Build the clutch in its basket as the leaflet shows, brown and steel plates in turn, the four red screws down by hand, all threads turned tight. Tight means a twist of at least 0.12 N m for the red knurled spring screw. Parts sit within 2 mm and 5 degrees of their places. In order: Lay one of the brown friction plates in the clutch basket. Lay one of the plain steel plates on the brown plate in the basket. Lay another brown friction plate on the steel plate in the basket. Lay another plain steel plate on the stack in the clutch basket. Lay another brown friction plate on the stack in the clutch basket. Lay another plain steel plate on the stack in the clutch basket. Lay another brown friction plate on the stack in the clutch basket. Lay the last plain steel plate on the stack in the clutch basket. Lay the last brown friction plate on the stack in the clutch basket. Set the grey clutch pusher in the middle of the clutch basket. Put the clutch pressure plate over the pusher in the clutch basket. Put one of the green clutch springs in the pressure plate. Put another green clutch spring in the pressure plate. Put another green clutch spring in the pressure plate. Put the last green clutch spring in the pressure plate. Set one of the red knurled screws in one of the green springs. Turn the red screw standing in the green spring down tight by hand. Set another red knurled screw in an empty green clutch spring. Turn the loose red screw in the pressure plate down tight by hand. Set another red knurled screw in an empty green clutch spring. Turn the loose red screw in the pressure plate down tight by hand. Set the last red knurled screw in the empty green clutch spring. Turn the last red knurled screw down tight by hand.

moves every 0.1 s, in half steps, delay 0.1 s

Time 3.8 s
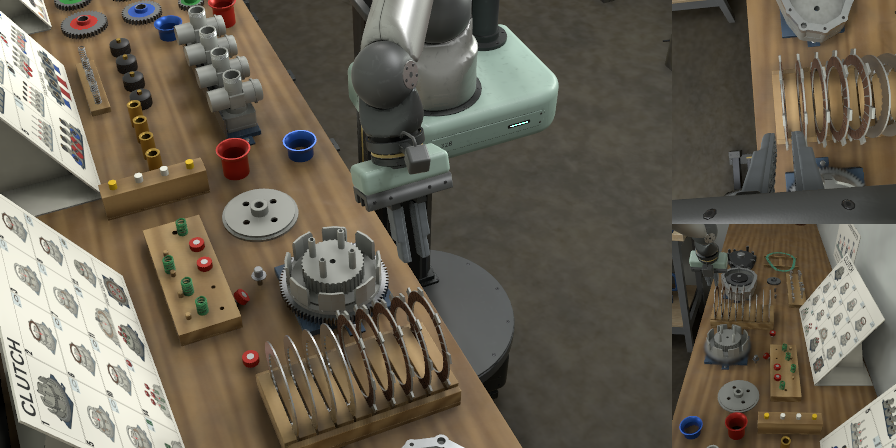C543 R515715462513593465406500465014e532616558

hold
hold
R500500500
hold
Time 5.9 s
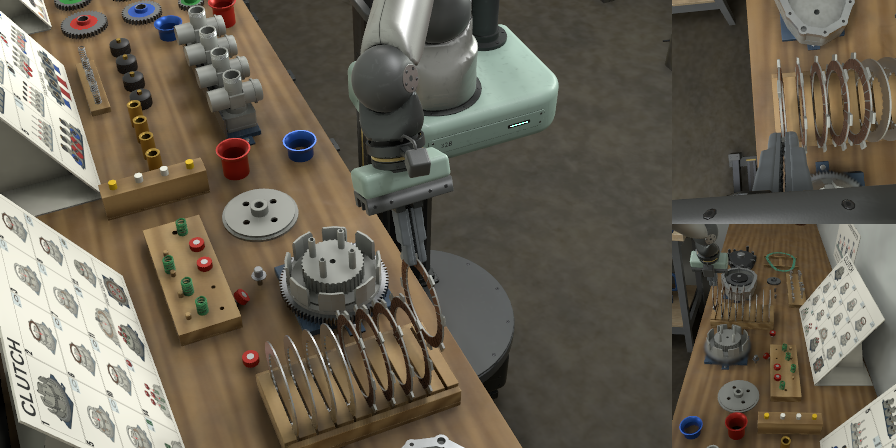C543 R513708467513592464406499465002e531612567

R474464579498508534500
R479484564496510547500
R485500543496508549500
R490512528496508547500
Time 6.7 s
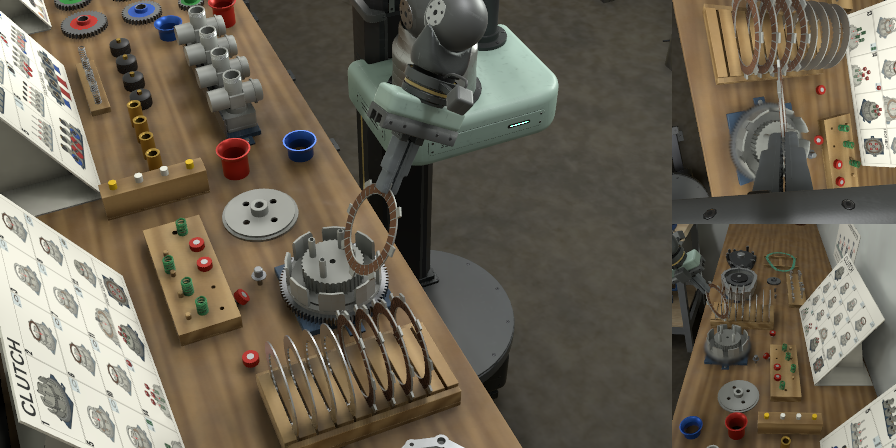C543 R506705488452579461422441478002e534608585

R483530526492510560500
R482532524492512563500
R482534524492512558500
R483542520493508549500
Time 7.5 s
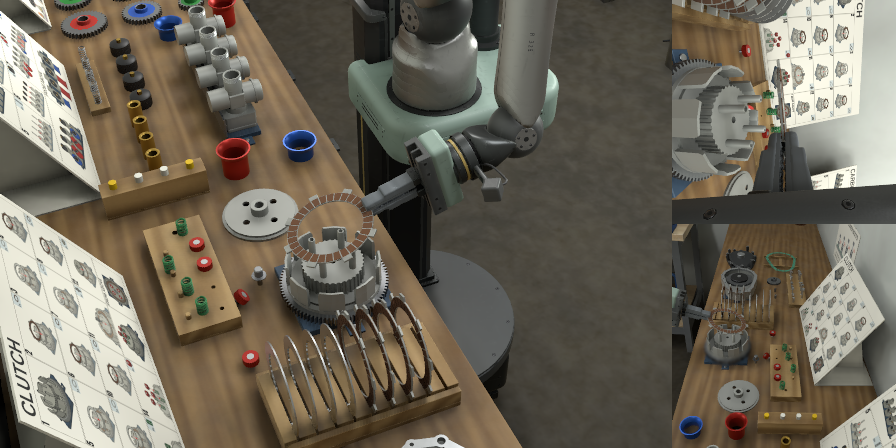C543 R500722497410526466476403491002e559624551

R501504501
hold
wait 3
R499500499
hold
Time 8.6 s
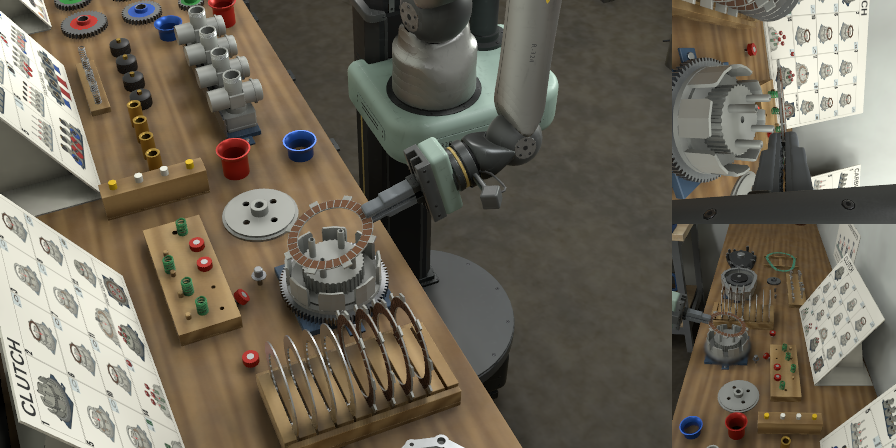C543 R500725497410526466475403491002e560626548

R500536500
R500534500
R500530500
R500524500
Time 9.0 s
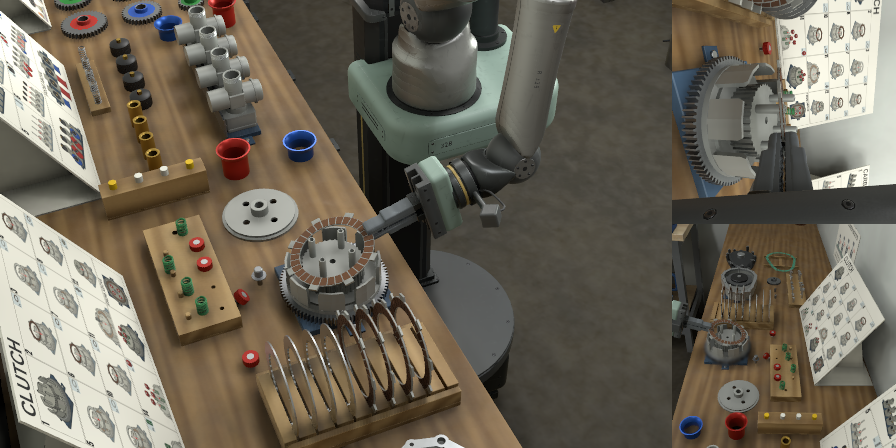C543 R500734497410526466476403491002e564632542

R500520500500500500510
R501510501500500500507
hold
R500500500
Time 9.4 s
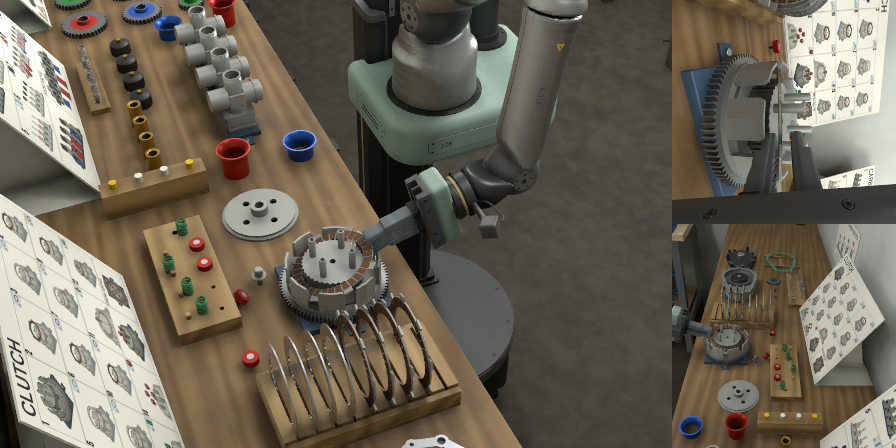C543 R500737497410526466476403491008e565635540

R503500500
R511496503
R521492508
R525492510
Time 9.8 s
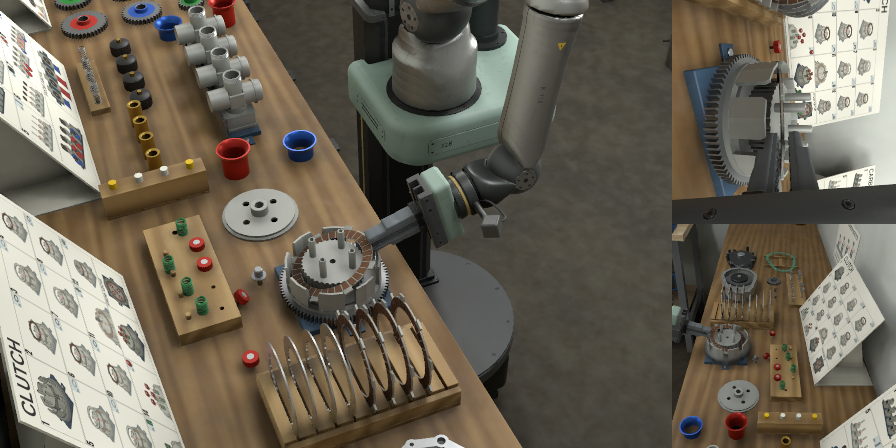C543 R502736498410526466476403491008e566634541

R521496508
R512498505
hold
hold
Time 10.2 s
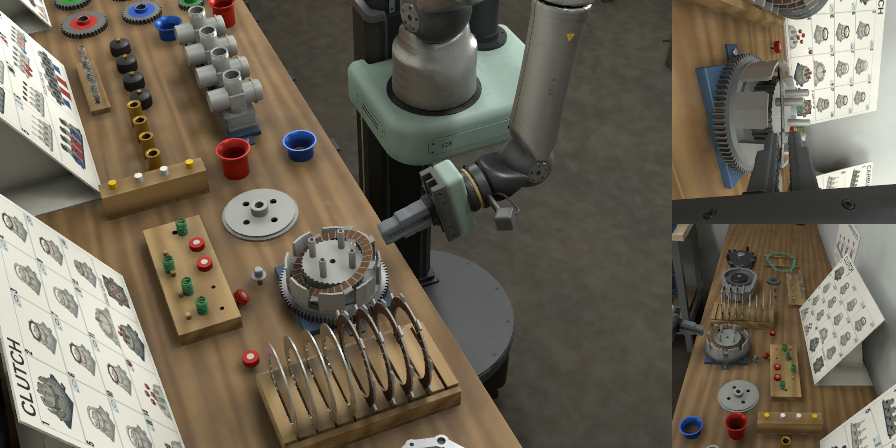C543 R506735499410526466476403491008e567633543

hold
R500496500505500490492
R499492499510500475500
R490490498515500463500
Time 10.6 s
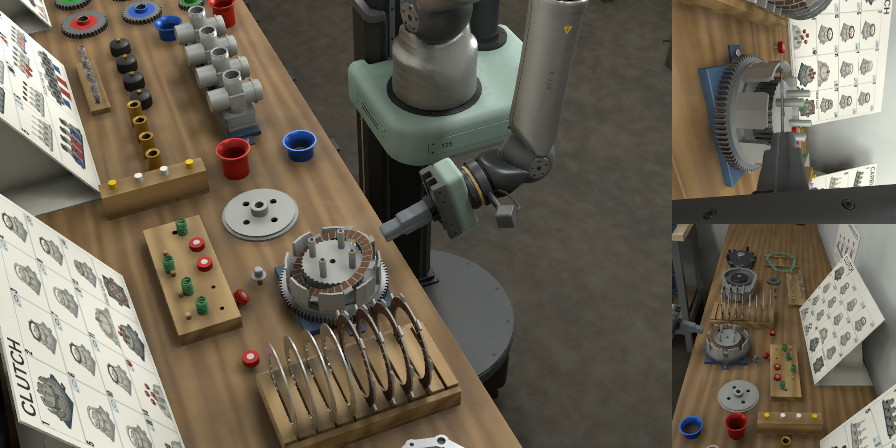C543 R505734499414539468464408486000e562628547

R482492495518500454500
R474498491517500453500
R471504488515500457500
R481516490510500472500
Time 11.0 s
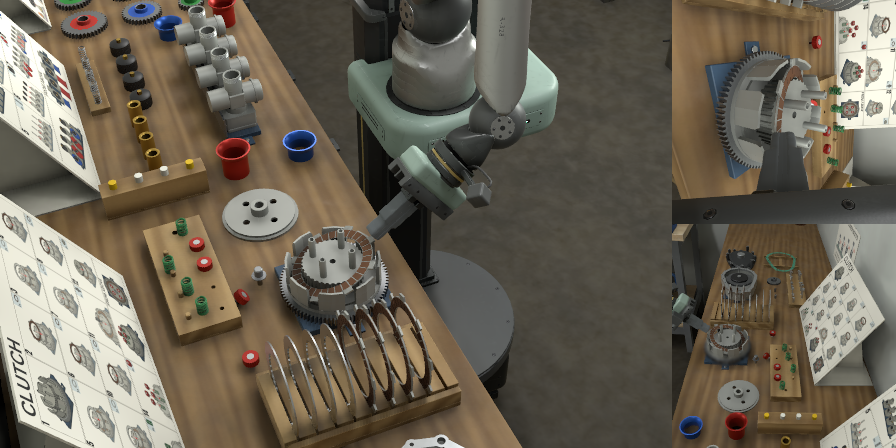C543 R500734497430566474438425476000e545617558

R490524495505500488500
R499522499
R499516501
R500514500
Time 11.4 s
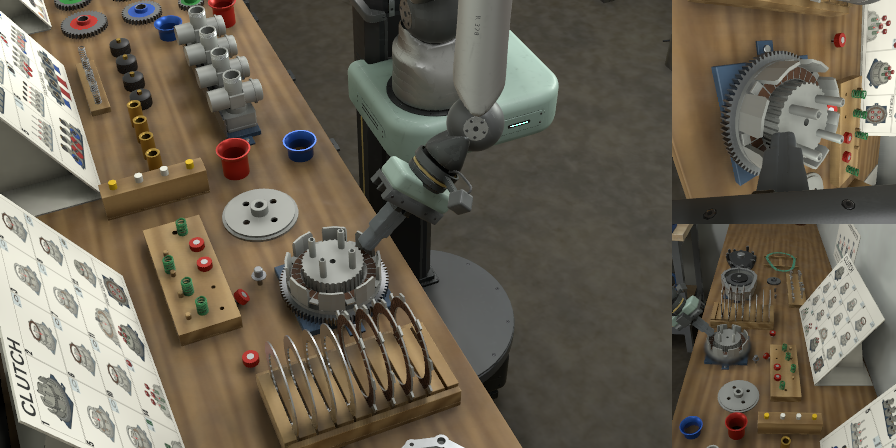C543 R499739497434571475434429475000e544618555

R500514500
hold
hold
R506496500499500501500
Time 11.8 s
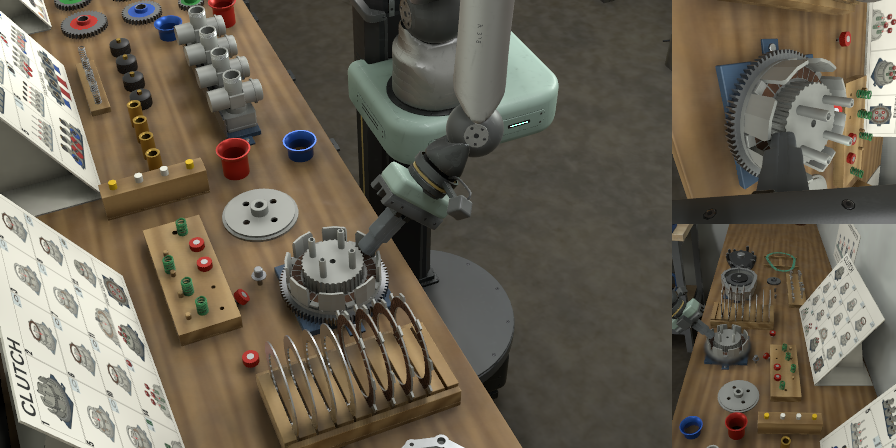C543 R499740497434571475434429475000e545619554

R511490503497500505500
R521478508495500512500
R528472510493500517500
R525474510493500517500
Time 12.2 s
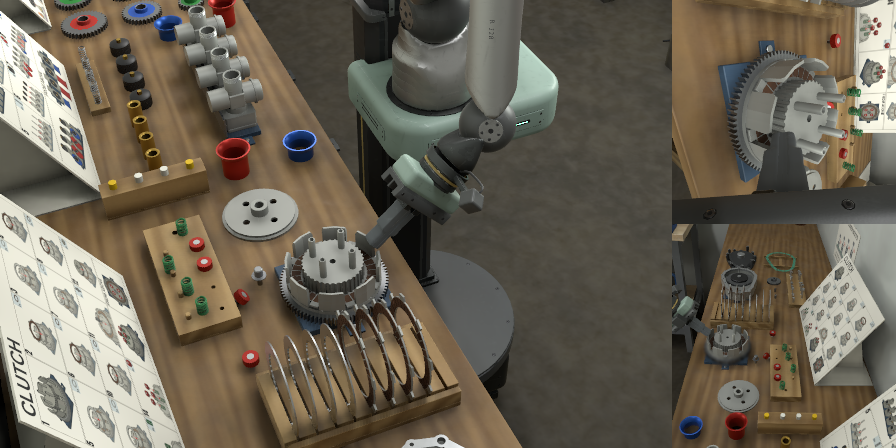C543 R504735499427563472441422478000e548618556

R517480507496500514500
R508490503498500507500
hold
hold
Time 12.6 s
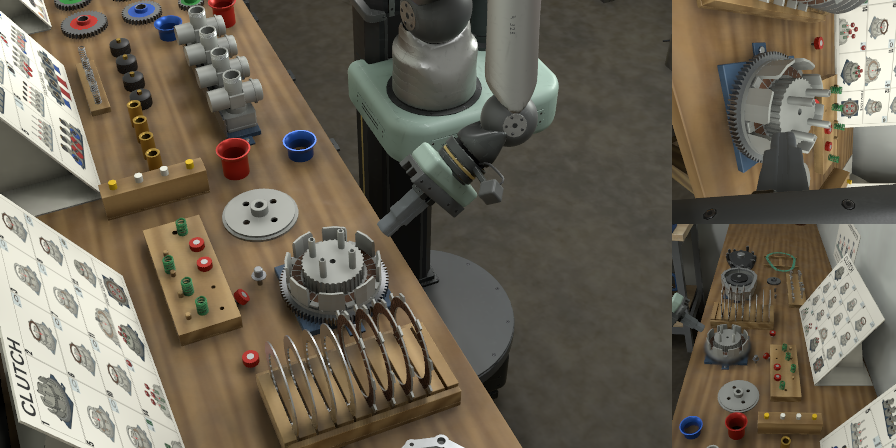C543 R506733499425559471445419479000e550618557

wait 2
R503482497499498493510
R505460490500496484514
R497440479500496470500
R485434462501494459500
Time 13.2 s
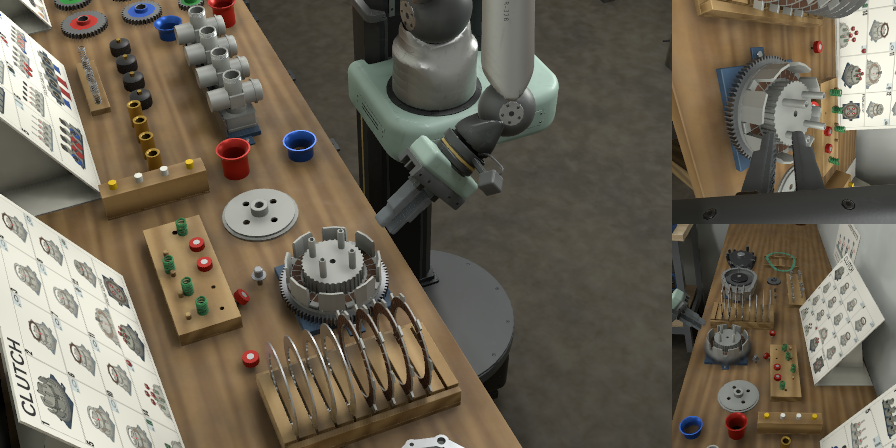C543 R506727498431565470438424478014e542612568

R462450445501492456500
R442474431500492457500
R434486425500492460500
R433488428499492463500
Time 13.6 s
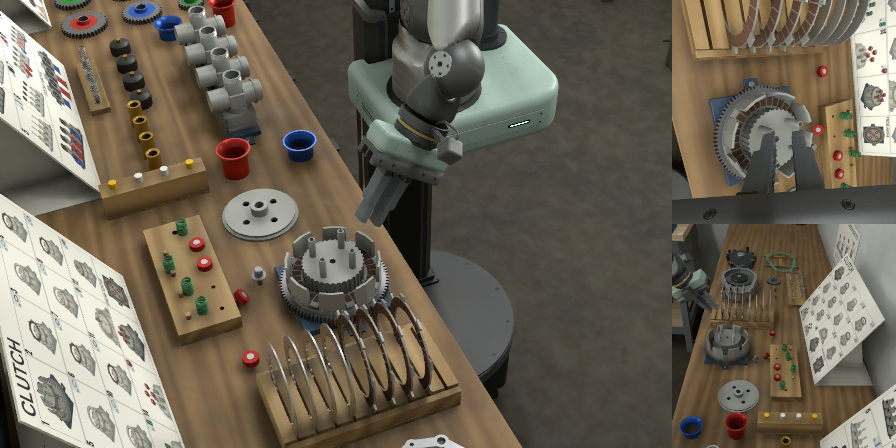C543 R496718485457584467418449475014e532611571

R435490430498492464500
R433490428499492463500
R432490427500492460500
R438496424498492462500
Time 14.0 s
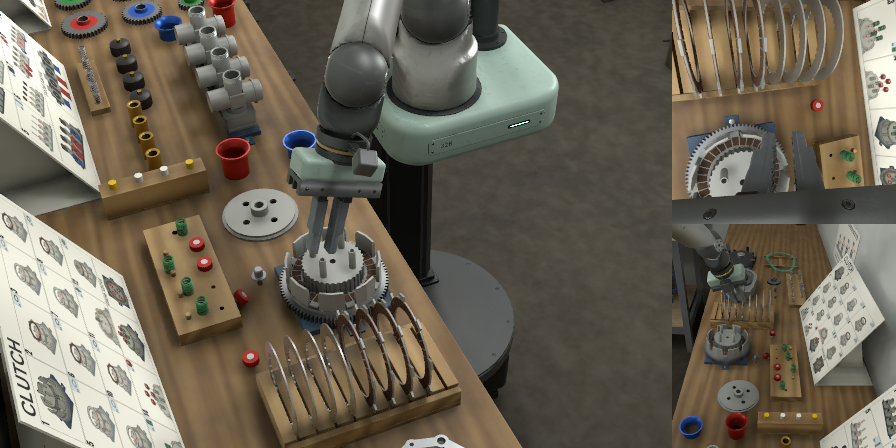C543 R481715468484592465408473470014e516616560

R448506423498492467500
R465518421499494474500
R479530422500496482500
R488530436499498487500
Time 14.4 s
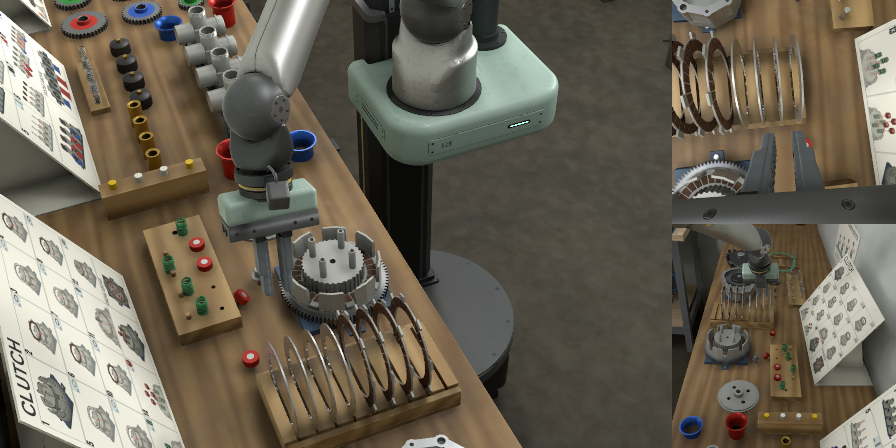C543 R471717451507593464406494466014e500629546

R493522456499498490500
R497512476
R499504490
hold
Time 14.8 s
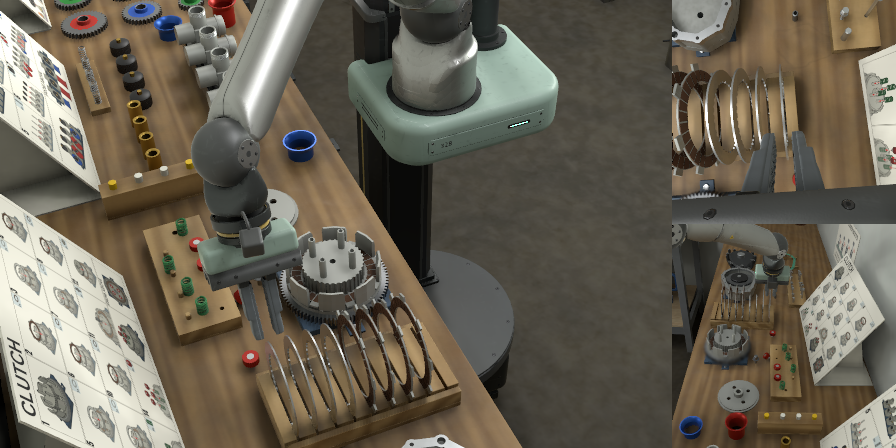C543 R469721442514593465407500465014e497635540

hold
R500502500
R502512496
R503524492
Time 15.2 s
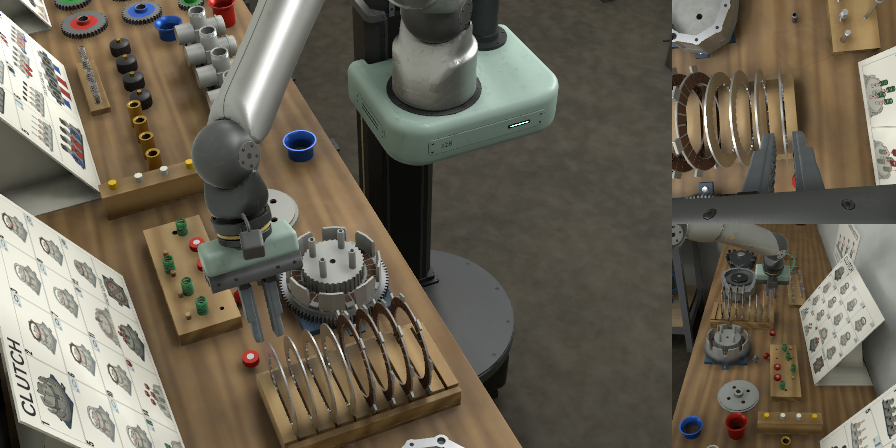C543 R469722442513592464406500465014e497636540

R503526489
R503524492
R502514496
R501504499500500500486
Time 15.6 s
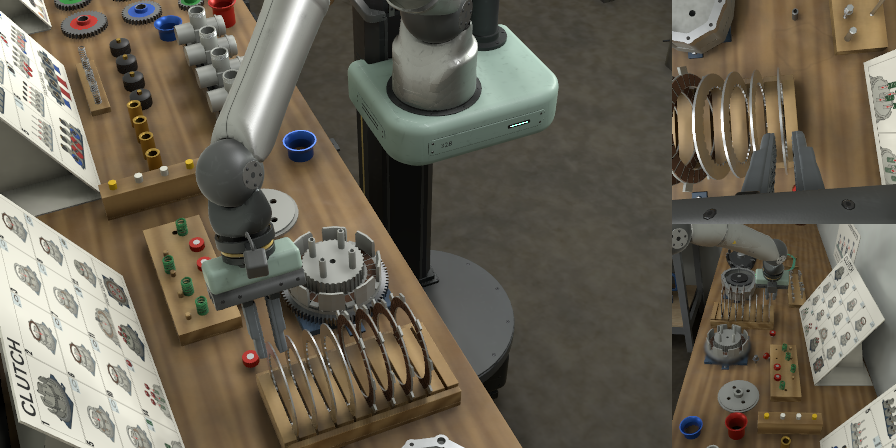C543 R470727440513593464406500465014e496638538

hold
hold
hold
R500498500
R500480500
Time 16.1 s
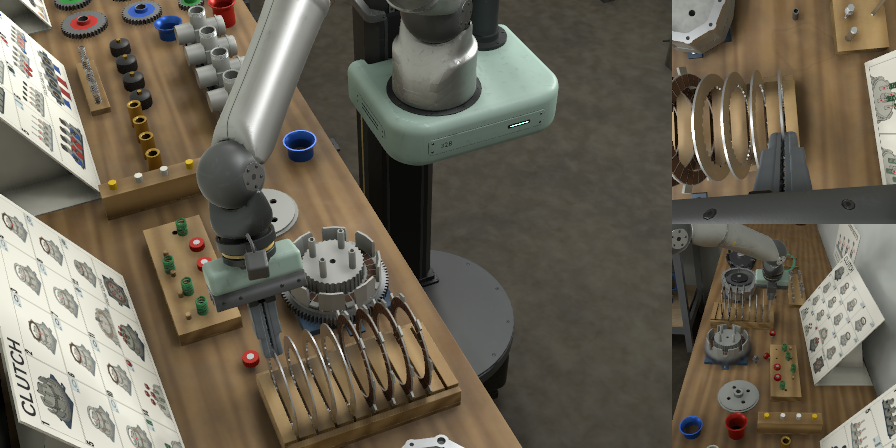C543 R470727440513593464406500465002e496638538

R498458504
R492436521
R483424544
R478424568499500501500
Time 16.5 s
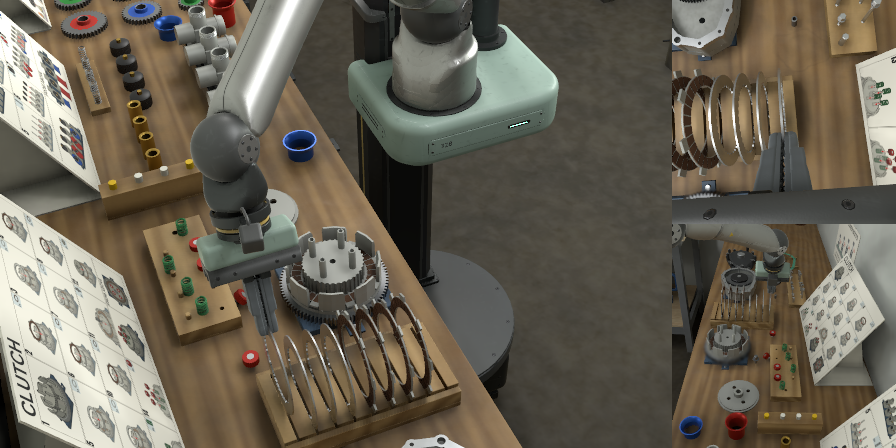C543 R468714445513593464406500465002e498632544

R479432585498502507500
R503452594497506527500
R530474591496510547500
R544494571496510549500
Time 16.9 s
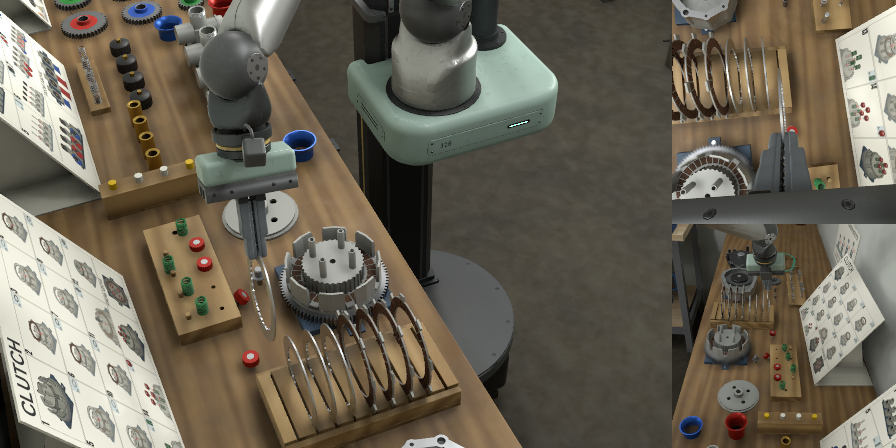C543 R469703465493592462407480469002e511616562

R544508552496508547500
R543514542496508547500
R542512538496508541500
R538514533495506537500
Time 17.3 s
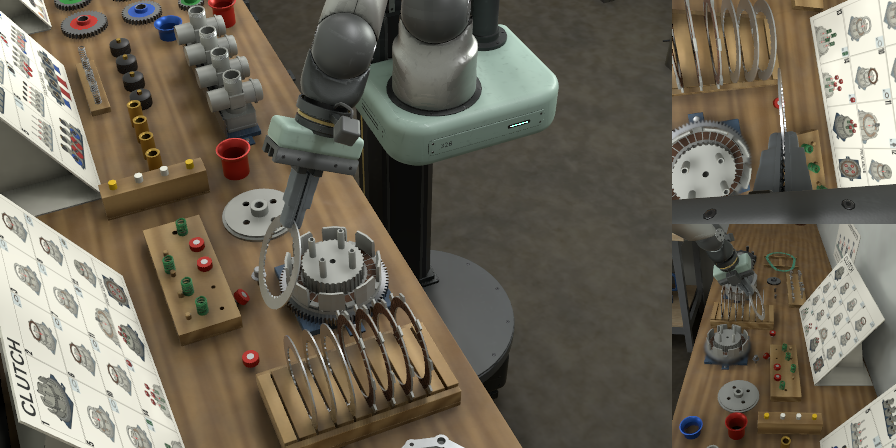C543 R479706477457581460419446477002e527611572

R536514532496506535500
R539516535496508538500
R539520538494510545500
R543522542493510549500
